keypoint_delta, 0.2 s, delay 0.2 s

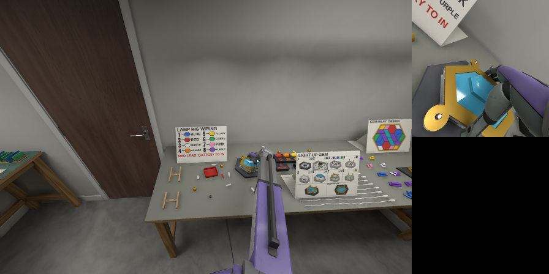R 361 791 768, 1 100 1, -12 -1 99, 93, tips 16 -24 116, 21 119 110, 4 117 115, -12 119 111, -29 109 93. Base. Camera 1703, 0 57 82, 100 0 0

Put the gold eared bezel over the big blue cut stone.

R500465499501501503499499503t500496497i500502497m500504497r500504497l500504496 B500500500
